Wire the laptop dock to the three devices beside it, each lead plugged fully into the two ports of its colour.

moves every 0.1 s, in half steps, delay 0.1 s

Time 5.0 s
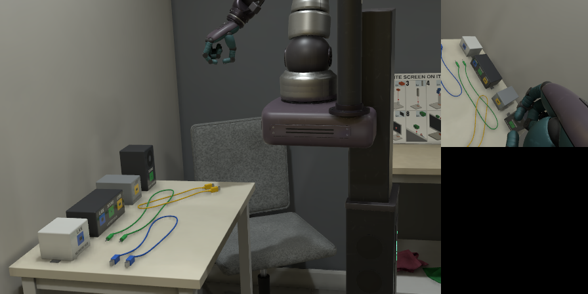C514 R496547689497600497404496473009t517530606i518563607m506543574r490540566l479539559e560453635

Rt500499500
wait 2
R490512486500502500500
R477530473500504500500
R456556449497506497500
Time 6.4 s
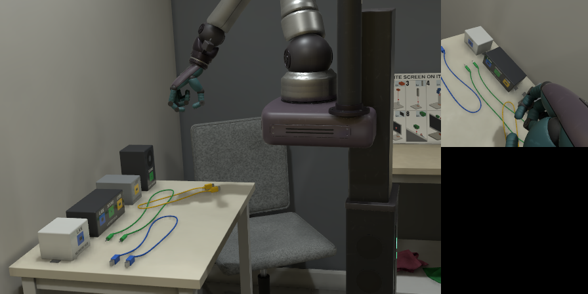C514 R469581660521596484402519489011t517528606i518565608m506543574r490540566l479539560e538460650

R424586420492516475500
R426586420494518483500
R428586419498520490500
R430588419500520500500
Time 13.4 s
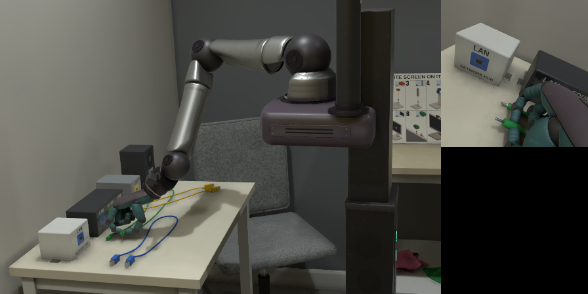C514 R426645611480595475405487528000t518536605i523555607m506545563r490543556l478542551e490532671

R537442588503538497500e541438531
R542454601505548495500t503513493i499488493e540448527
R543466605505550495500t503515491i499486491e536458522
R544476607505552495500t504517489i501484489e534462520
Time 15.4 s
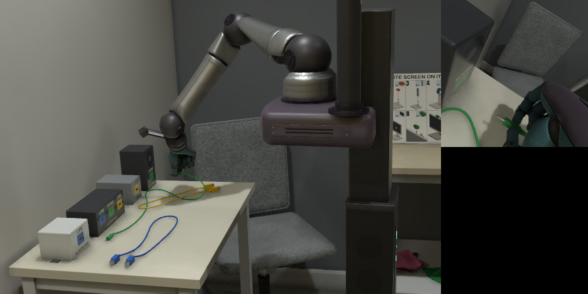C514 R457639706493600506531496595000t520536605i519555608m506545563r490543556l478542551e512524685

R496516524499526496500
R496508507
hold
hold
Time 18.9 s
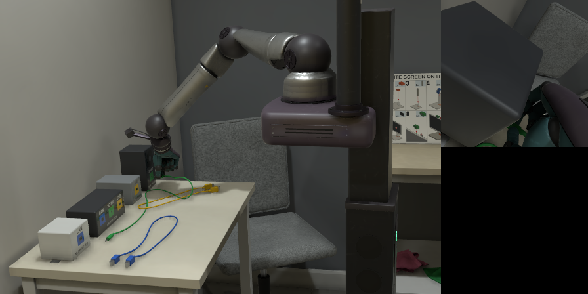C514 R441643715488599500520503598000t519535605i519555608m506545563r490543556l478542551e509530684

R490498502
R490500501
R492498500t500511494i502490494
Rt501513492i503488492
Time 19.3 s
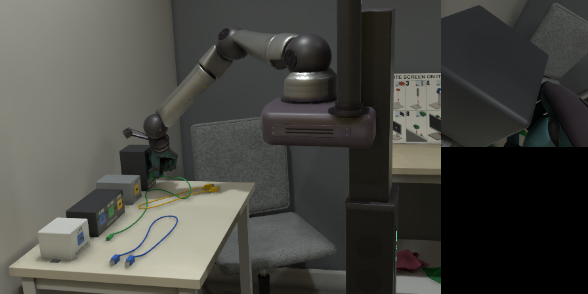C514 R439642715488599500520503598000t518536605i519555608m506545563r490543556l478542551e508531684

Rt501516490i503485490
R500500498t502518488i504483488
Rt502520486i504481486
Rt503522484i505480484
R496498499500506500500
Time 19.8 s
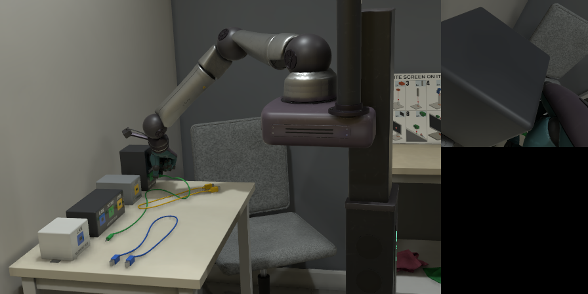C514 R439643715488599500520503598000t518536605i519555608m506545563r490543556l478542551e508531684

R493498498500510500500
R489498499500514500500
R485498500500514500500
R484496500500514500500
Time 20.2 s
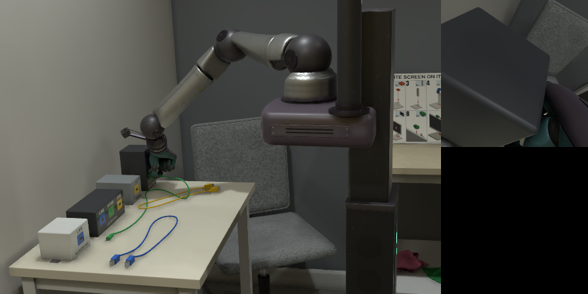C514 R439643715488599500526503596000t518537605i519555608m506545563r490543556l478542551e506532683

R482496501500512500500
R482496501500510500500
R482494501500508500500
R482494501
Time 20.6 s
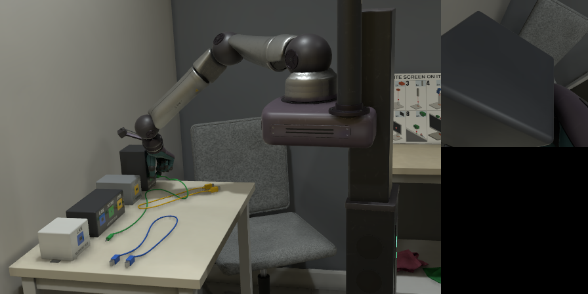C514 R437643716489599501534503594000t516537605i519556608m506545563r490543556l478542551e503534681

R480494501t504520486i505478483
hold
hold
hold
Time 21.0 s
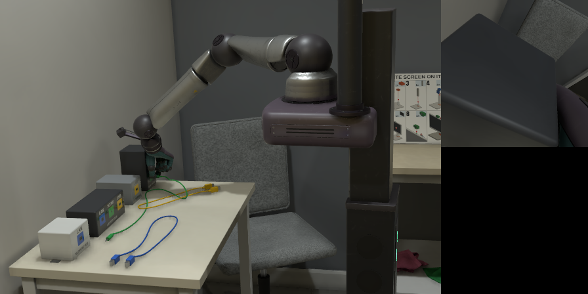C514 R436643716488599501535503594000t514537605i519556608m506545563r490543556l478542551e503535681

R496496499502500500500t505516490i504483487
R504496499t502506497i501493496
R506496499t500499500i500501500
Rt500497500i500503500
R503498497t500495501i500505500
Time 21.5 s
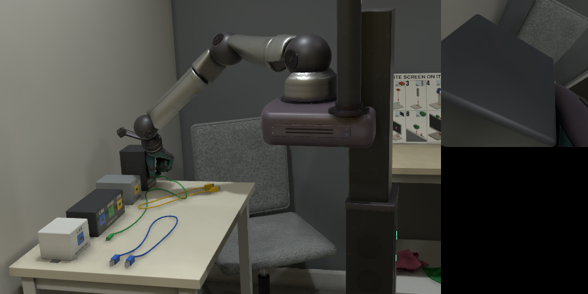C514 R437642716488599502535502594000t514536605i518557609m506545563r490543556l478542551e503534681

R503496497t502488502i499512499m500499505r500498503l501498502
R505486497t503488501i499510499m500499506r500499503l500499503
R512472497t504490500i499505499m500500506r500498506l501498505
R523454494t502498500m500500506r500499504l500499503e526464514
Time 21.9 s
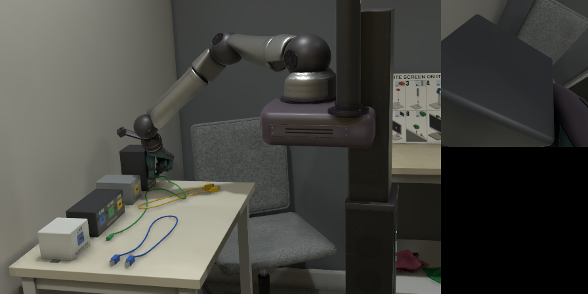C514 R437641715489599502535502594017t516524606i518568608m506544568r490542559l478541553e504532682

R535444493t501503500i500499500m500499505
R541448490t500505500m500499504r500500502l501499503
R539458490r500500502
R527476493r500500502
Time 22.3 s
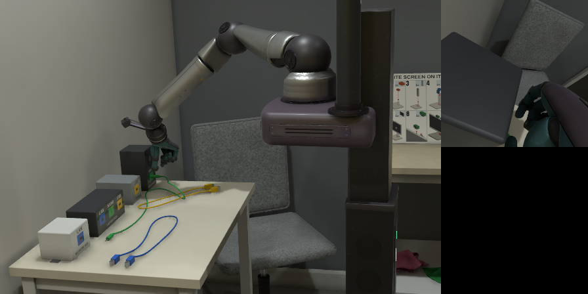C514 R443632714488599502535502594015t517526606i517567608m506543574r490541563l479539557e511523684

Rr500500502l500500502
Rr500500502
hold
hold
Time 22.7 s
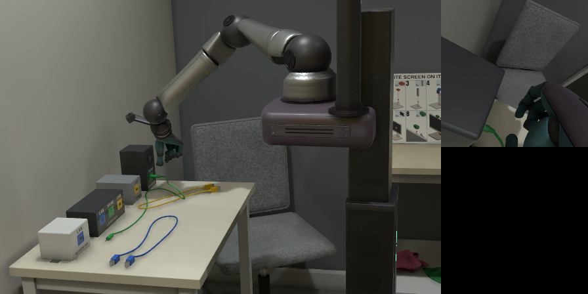C514 R445630714489599502535502594013t517527606i517567608m506543574r490541566l479539560e512522685

R496504499502496508500t500501500i500498500
R490514502506490515500t500505499i500495499m500500498r500500499l500500498
R489526505510484524500t500502500i500498500m500501500r500499500l501500500
R486534503513482526500t500499500i500501500m500500501
R488544501509486520500l500500501
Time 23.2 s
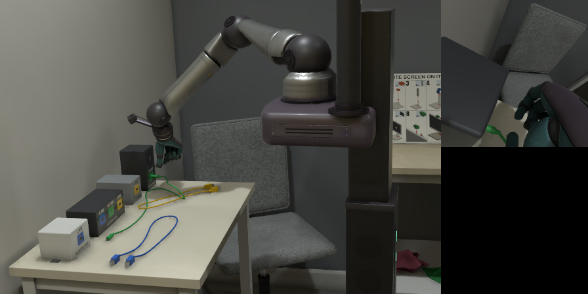C514 R444633715481598504530502595009t517530606i518564607m506543573r490541565l479539559e513522686

R490550501m500500501
R494544500
R498530499500500502500
R500514498
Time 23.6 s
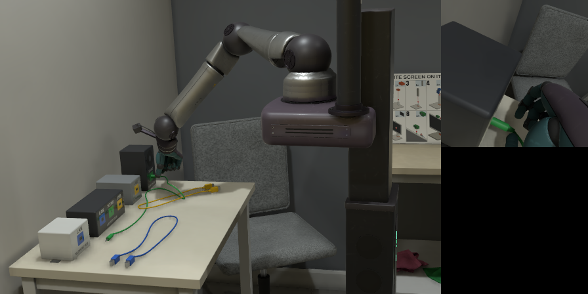C514 R441641715472596507524500597012t517528606i517566607m506543574r490540566l478539560e512528686

hold
hold
R502498500
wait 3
Rt500505500i500495500
hold
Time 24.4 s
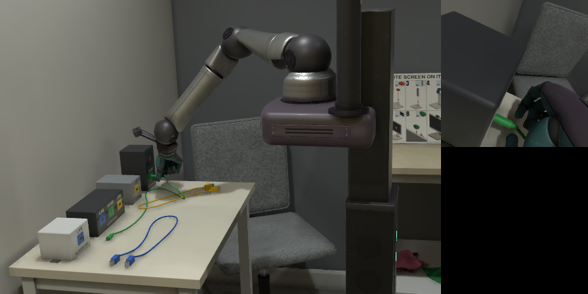C514 R441643715472596507524500597011t517528606i517565608m506543574r490540566l478539560e511530686

hold
Ri500495500
Rt500501500
Rt500501500i500495500
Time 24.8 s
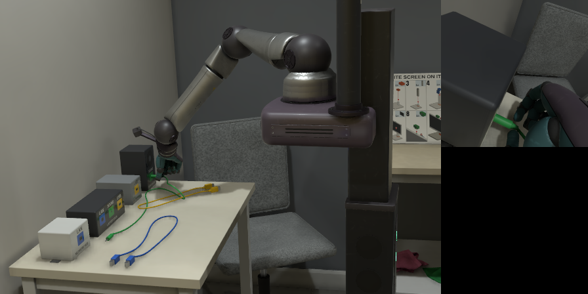C514 R441643715472596507524500597004t517533606i518559608m506543574r490540566l478539560e511530686

Rt500503500i500495500
Rt500503500i500495500
Rt501504500i501495500
Ri501495499
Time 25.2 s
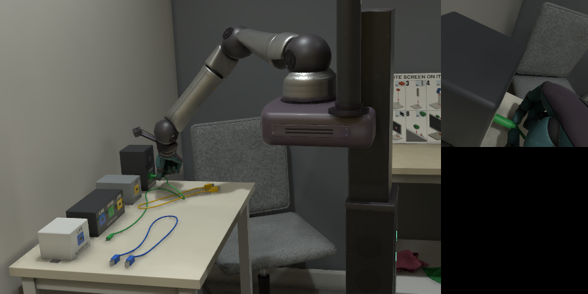C514 R441643715472596507524500597000t517535607i519554609m506543574r490540566l478539560e511530686

Rt501504498i501495497
Rt502515491i503485490m500500497r500501498l501501498
Rt503524483i505477481r500500497
Rt504526481i506476479m500500497r500500497l501500497
Rt504526481i506476479m500500497r500500497l501500497
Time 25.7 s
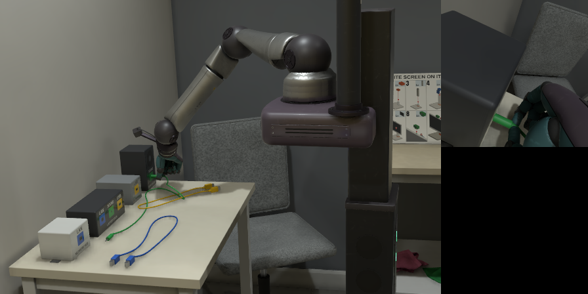C514 R441643715472596507524500597000t518537605i519552607m506543572r490540564l479540558e511530686

Rm500500497r500500497
Rm500500497r500500497l500500498
Rm500500497r500500497l500500498
hold
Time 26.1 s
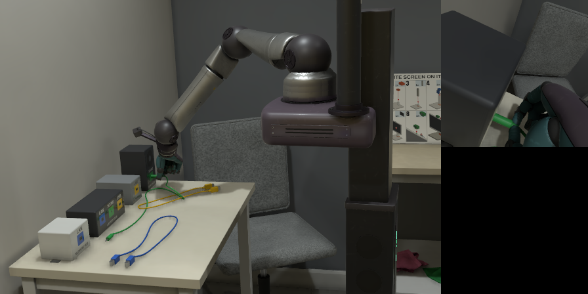C514 R441643715472596507524500597000t518538605i519552607m507544568r490540560l479539555e511530686

Ri506475479m500500497r500501497l500501498
hold
Rm500500497l500501498
hold
Rm500501498r499501499l500501499
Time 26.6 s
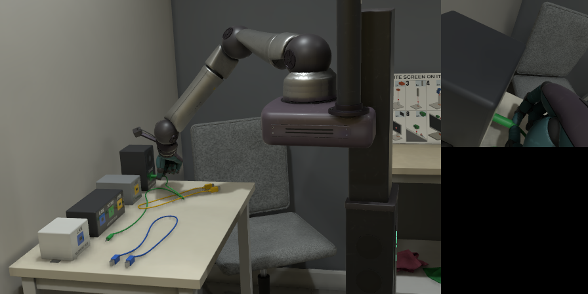C514 R441643715472596507524500597000t518538605i519552608m507544564r490541557l479541552e511530686

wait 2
R498496499r500502499
R494496500
R489496499
R483494498
R479494497
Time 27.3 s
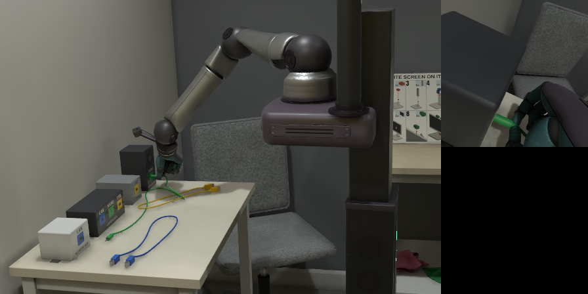C514 R441643715472596507525500597000t516538605i519553608m507545563r490543556l478542551e511530685

R474494496
R474494496
R472494497
hold
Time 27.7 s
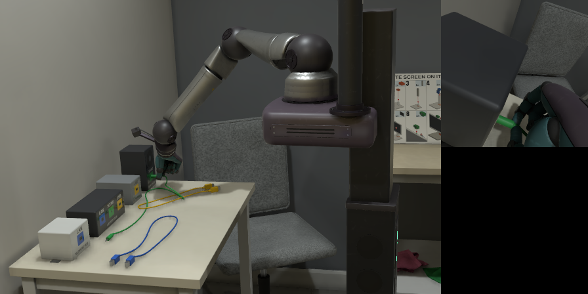C514 R440643715472596507526500597000t515539605i519553608m507545563r490543556l478542551e510531685

hold
R472492495
hold
R469492493
R467492494
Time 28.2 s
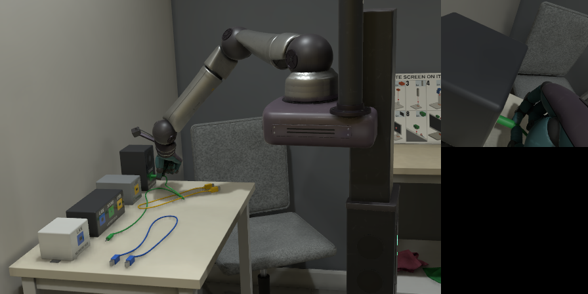C514 R440643715472596508526500597000t515539605i519553608m507545563r490543556l478542551e510531685

R466492494
hold
R466492494
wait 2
R464490495
R464490497
R462490497
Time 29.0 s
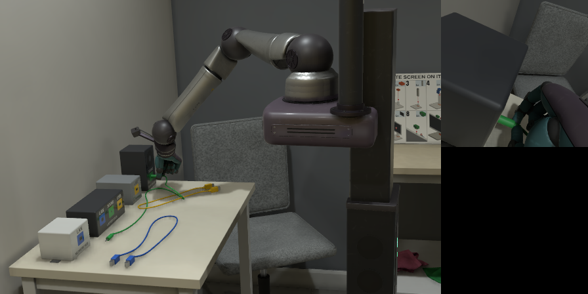C514 R440643715472596508526500596000t514540604i519554608m507545563r490543556l478542551e510531685

R461490500
hold
R459490500
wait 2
R483492498t507524483
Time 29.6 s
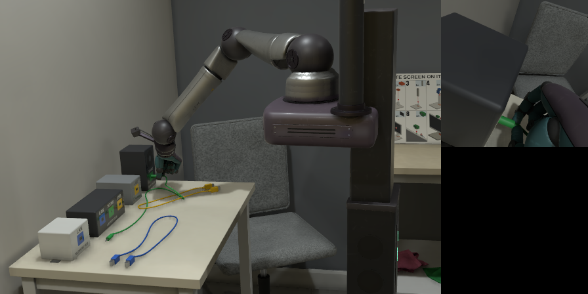C514 R440643715472596508527500596000t514540604i519554608m507545563r490543556l478542551e509531685

R505494495t506517490i505481485m500500503r500499502l500500501e517490508
R509496496t504501498i501498495m500498507r500499504l501497503
Rt502489501i499511499m500500508r500498508l501498507
R503496495t501488501i498513499r500499505
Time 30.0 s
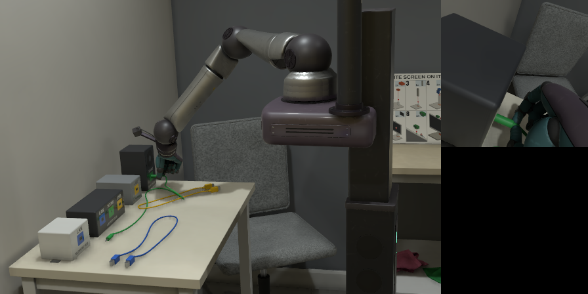C514 R441643715471595507525500597000t516539605i519555608m507544566r490542558l478541552e511530686

R505492495t500486503i498513501m500501504l500500504
R511484495t500494501i499506500r500500502l500500502
R516472496t500499500i500501500m500499503
R529456493i500498500r500500502
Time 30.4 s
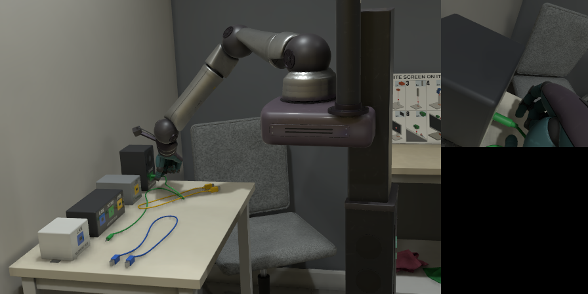C514 R442641714472596507524500597016t517525607i517569607m507544573r490541564l478539559e513528686

R543448489t500501500
R548450488r500499501
R544460487r500499501
R529476493
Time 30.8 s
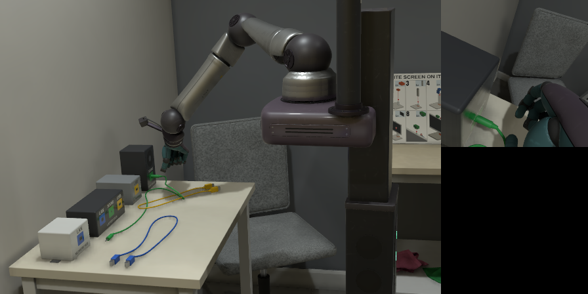C514 R449633713471596507524500597014t517527606i517567607m507543574r490541565l478539559e519518687

hold
hold
hold
R501498498
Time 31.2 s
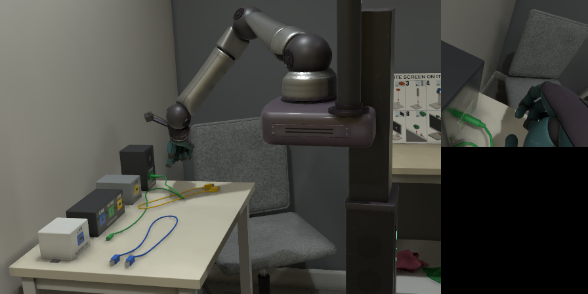C514 R451631712472596507524500597014t517527606i517567607m507543574r490540566l478539559e520517688

R503496495t500505500i500495500
R508480490e511490501
R513464478500498500500
R512450450500486500500i500497500
R506448416500474500500t500501500
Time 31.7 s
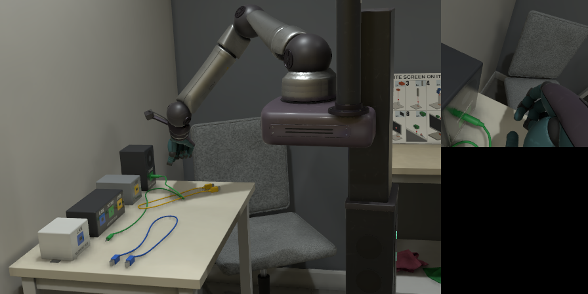C514 R452628711472596507524500597007t517531607i518563608m507543574r490540566l478539559e522514688

R492460395500462500500t500498500i500499500
R479476386500454500500t501503498i501495498m500500499r500500499e493474487
R471492386500448500500t500501500i500499500m499500500r500500501e485488489
R467500387500448500500t501504498i501496498m500500499r500500499e480500493
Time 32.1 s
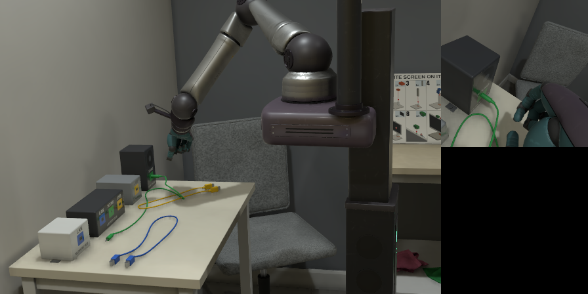C514 R451621694471596501503500600005t517532606i518560607m507543574r490540566l478539559e522506685

R465506387500448500500t500500501i500502501m500500501r500500501e473506492
R461510388500448500500e466512490
R460516391500448500500i499503501e462518489
R460520392500448500500e460524489
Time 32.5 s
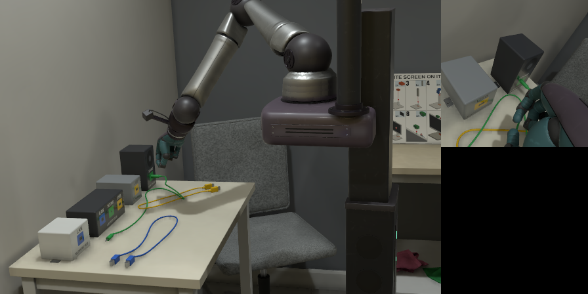C514 R443622670473596491466499594003t518533606i519560608m506543574r490540566l479539559e516507683

R460524392498446500500e458528488
R459528395500446500500e455530487
R460532399500446500500e455536485
R459538403500446500500
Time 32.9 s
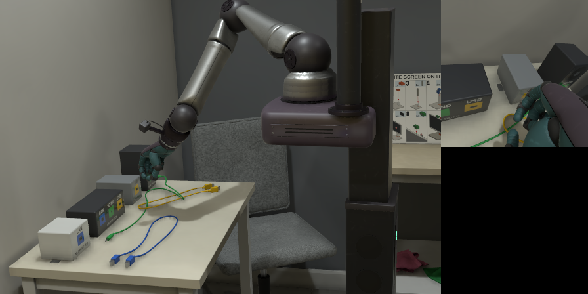C514 R437626653477596483440500580004t518533607i518561608m506543575r490540566l479539559e509511681

R463542410500448500500
R466546422500452500500
R478542446498464500500
R488534470498476500500
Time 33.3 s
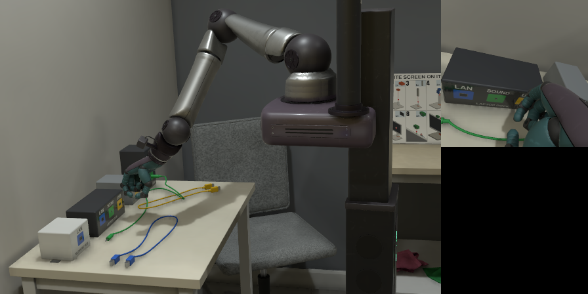C514 R429635634485596476415500553004t518533607i518561608m506543575r490540566l479539559e499520677

R497520488
R501508496500496502500
hold
R500498500
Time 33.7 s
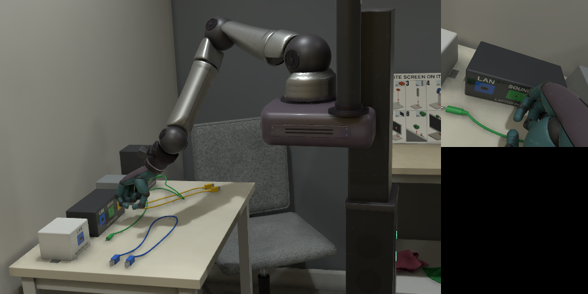C514 R428639632487596475412500547004t518533607i518561608m506543575r490540566l479539559e499523677

R502498500500500500500
R500500498
R496506491507500496500
R491514482515500492500e452494458
R487524472524500488500e426492430
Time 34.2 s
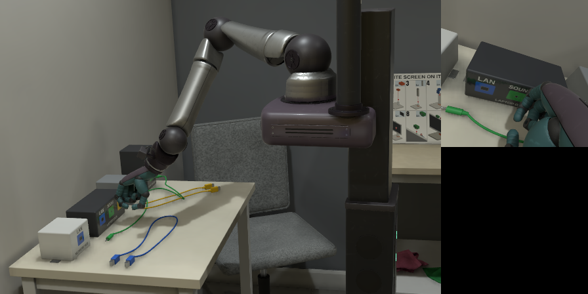C514 R427640631488597477412500547004t518533607i518561608m506543575r490540566l479539559e495522674

R486534470529500484500e419502417
R487542472522500488500e435516432
R491548482e458538457
R498542490e482540484
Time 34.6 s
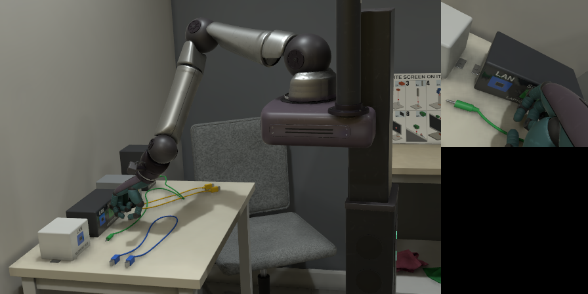C514 R425645627495599491412500547004t518533607i518561608m506543575r490540566l479539559e485523663

R500528498
R502514500
hold
hold
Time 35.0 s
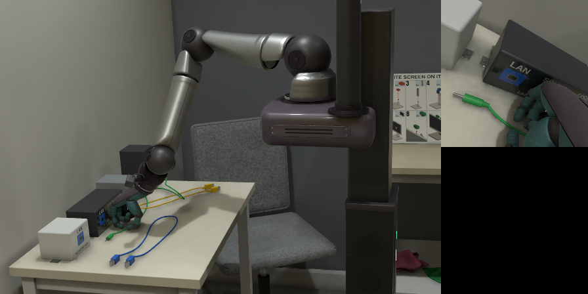C514 R424651626496600492412500547004t518533606i518561608m506543575r490540566l479539559e482528661

R502500500
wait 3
R502500500t500505500i501495500
R502504500
hold
R502504500i500496500
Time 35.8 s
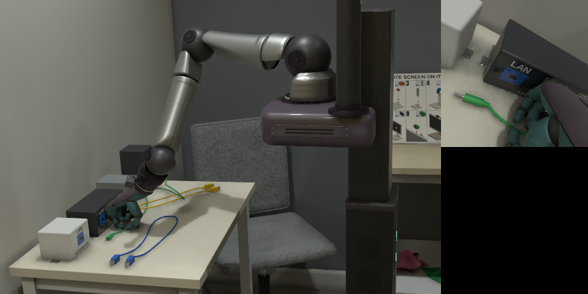C514 R424652626496600492412500547000t518537606i519557607m506543575r490540566l479539559e482529661

R502506500i500496501
Ri500496501
R504506499t500502501i500496501
Rt500503500
